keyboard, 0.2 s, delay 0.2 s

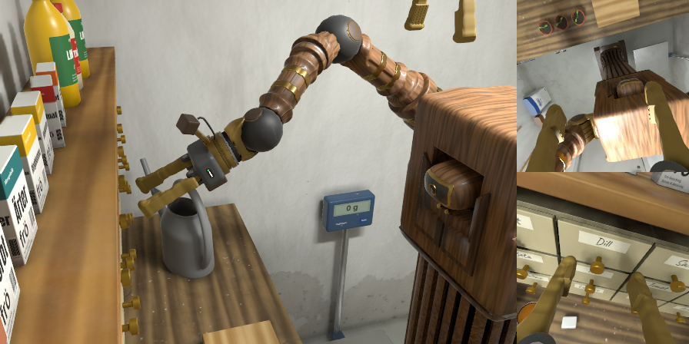R -179 353 655, -87 43 -25, -28 0 96, 66. L 253 98 676, 0 100 0, -28 0 96, 100. Camera 915, 0 43 90, 100 0 0

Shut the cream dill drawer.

R> d7 r2 w3 z34
